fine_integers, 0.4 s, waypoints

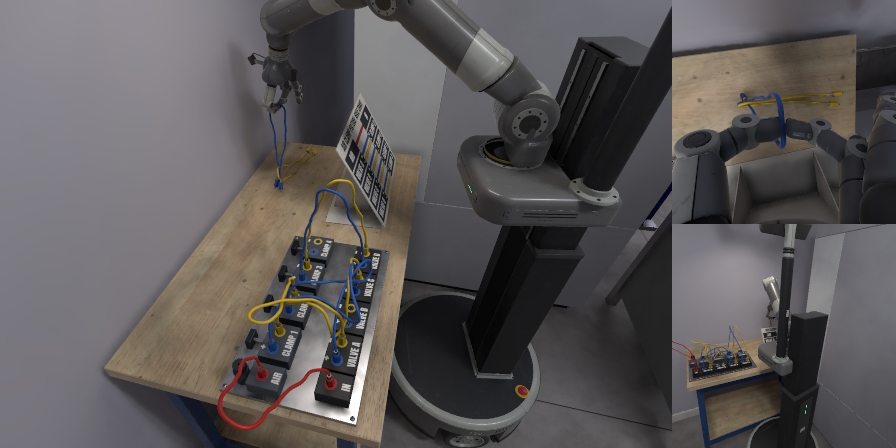R 701 -353 264, 17 -16 -97, -37 -93 9, 0, tips 0 -13 156, 30 107 171, 0 10 159, -30 95 177. Base. Camera 430 793 747, 6 -76 -65, -100 -6 -2
70120,-35332,26420,29478,-5500,2996,0,0,-1298,15643,3035,10722,17084,0,974,15907,-3034,9484,17656,0,0,0

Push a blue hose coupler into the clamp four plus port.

71296,-31495,31155,30240,-3202,2637,0,0,218,14744,3034,10705,17126,0,-1526,14263,-3034,9396,17655,0,6,-3
